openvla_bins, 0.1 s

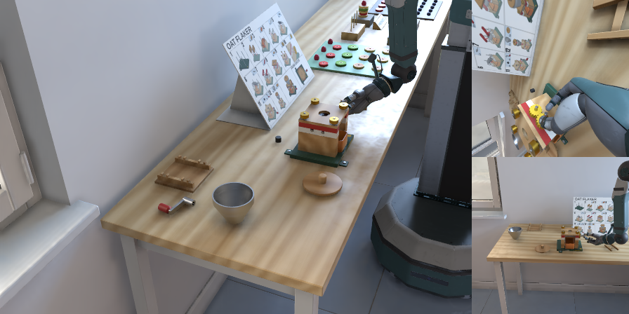R 309 -148 1598, -74 27 -62, -36 62 70, 6, tips 16 31 123, 16 61 123, 6 43 71. Base. Camera 849, -5 -84 -54

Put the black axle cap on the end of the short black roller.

127 124 128 144 121 127 47 128 128 128 128 128 128 128 128 127 128 128 128
